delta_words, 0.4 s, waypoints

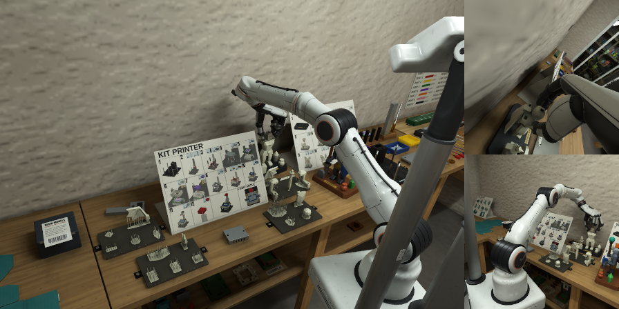R 206 666 1332, 9 100 4, 81 -10 58, 42, tips 21 35 176, 33 99 178, 8 99 178, -14 59 86, -31 57 78. Base. Camera 853, 3 51 86, 100 -6 0

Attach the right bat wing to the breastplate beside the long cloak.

R right 3 up 52 near 5 open 1t500499500i500500500m501500500r500498507l501499506 B500500500
